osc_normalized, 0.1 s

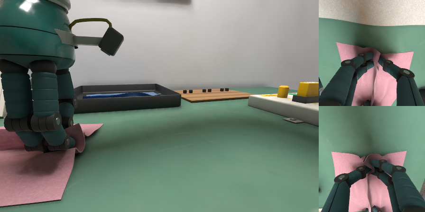R 371 56 15, -1 2 -100, -100 5 1, 0, tips 0 -8 141, 12 4 142, -12 1 145. L 380 239 18, 1 1 -100, 100 -3 1, 9, tips 0 23 146, 12 -4 147, -12 -1 147. Base. Head -14 14. Camera 178 -23 102, 94 -24 -25, -25 -97 0

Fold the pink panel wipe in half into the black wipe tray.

[0.000, 0.000, 0.000, 0.000, 0.000, 0.000, 1.00, 0.000, 0.000, 0.000, 0.000, 0.000, 0.000, 0.000, 0.000, 0.000, 0.000, 0.000, 0.000, 0.000, 0.000, 0.000, 1.00, 0.000, -0.085, -0.039, 0.000, 0.058, -0.034, 0.000, 0.065, -0.035, 0.000, 0.000, 0.000, 0.000, 0.000]
